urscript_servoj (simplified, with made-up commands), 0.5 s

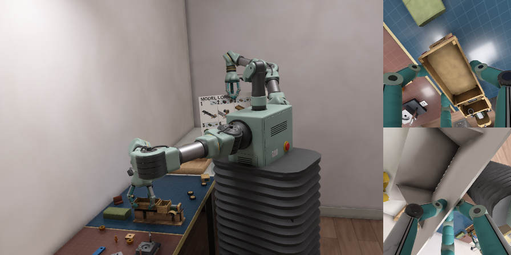R joints 141 49 -131 61 -115 153 -6, 445 -436 393, -17 20 -97, -63 73 26, 0, tips 0 -8 146, 5 5 146, -5 5 146. L joints 111 87 -116 126 -125 101 -58, 332 427 85, 2 0 -100, 40 -92 1, 67, tips 0 48 147, 31 -22 145, -32 -22 146. Torso joints 320. Base. Camera -705 1280 704, 64 -73 -23, -76 -64 -8
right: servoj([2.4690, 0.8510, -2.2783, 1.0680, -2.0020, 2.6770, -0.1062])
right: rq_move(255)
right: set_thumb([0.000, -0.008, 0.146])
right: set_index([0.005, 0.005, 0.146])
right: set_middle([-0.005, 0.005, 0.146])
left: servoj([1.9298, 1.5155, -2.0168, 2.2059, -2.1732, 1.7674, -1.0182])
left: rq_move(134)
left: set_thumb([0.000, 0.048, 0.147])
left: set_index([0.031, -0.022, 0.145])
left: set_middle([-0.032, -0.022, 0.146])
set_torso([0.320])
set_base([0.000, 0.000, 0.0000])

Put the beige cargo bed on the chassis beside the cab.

right: servoj([2.4712, 0.8453, -2.2835, 1.0618, -2.0017, 2.6820, -0.1133])
right: rq_move(206)
right: set_thumb([0.000, 0.015, 0.130])
right: set_index([-0.022, -0.013, 0.121])
right: set_middle([0.021, -0.012, 0.123])
left: servoj([1.9133, 1.5134, -2.0240, 2.2008, -2.1743, 1.7411, -1.0083])
left: rq_move(161)
left: set_thumb([0.000, 0.030, 0.144])
left: set_index([0.022, -0.010, 0.142])
left: set_middle([-0.022, -0.010, 0.143])
set_base([0.000, 0.000, 0.0001])
